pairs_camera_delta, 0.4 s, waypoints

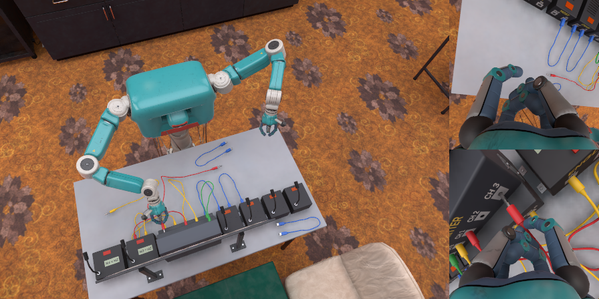R -315 364 1550, 17 86 49, -28 -43 86, 0, tips 0 18 95, 8 0 122, 0 -16 67, -7 0 121. L 220 -80 1594, -6 79 61, -8 61 -79, 0, tips 0 -18 96, 12 0 123, 0 16 67, -12 0 123. Base. Camera 1659, 1 -47 -88

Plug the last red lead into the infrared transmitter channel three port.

R: position x=+2 y=+4 z=-3 rotation rx=-0.6 ry=+0.2 rz=-0.1 grip=+1 thumb thumb_x=+0 thumb_y=+5 thumb_z=-11 index index_x=-10 index_y=+0 index_z=-7 middle middle_x=+0 middle_y=-1 middle_z=+9 ring ring_x=+9 ring_y=+0 ring_z=-5 | L: position x=+0 y=-1 z=+0 rotation rx=-0.2 ry=+0.1 rz=+0.1 grip=+1 thumb thumb_x=+0 thumb_y=-6 thumb_z=-11 index index_x=+0 index_y=+0 index_z=-1 middle middle_x=+0 middle_y=+0 middle_z=+9 ring ring_x=+1 ring_y=+0 ring_z=-1 | base forward=+0 left=+0 turn_left=+0.0
